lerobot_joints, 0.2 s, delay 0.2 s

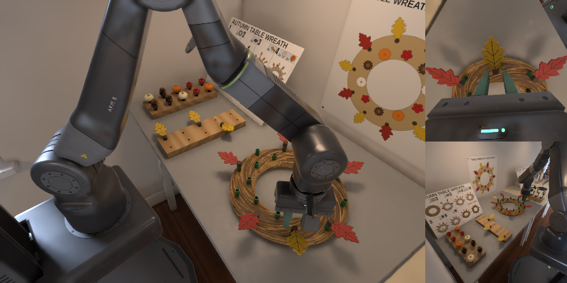R joints 40 41 90 0 47 98, 403 -376 74, 0 0 -100, -67 74 0, 28. Torso joints 425. Base. Camera 71 -503 618, 46 58 -67, 77 -64 -3
{"j1.pos": 40.0, "j2.pos": 41.4, "j3.pos": 90.1, "j4.pos": -0.4, "j5.pos": 47.3, "j6.pos": 98.1, "grip.pos": 25, "t1.pos": 425.1, "forward.pos": 0.0, "left.pos": 0.0, "turn_left.pos": 0.0}

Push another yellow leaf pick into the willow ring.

{"j1.pos": 34.3, "j2.pos": 33.5, "j3.pos": 97.4, "j4.pos": -1.3, "j5.pos": 47.7, "j6.pos": 100.0, "grip.pos": 25, "t1.pos": 425.1, "forward.pos": -0.1, "left.pos": 0.1, "turn_left.pos": 0.0}
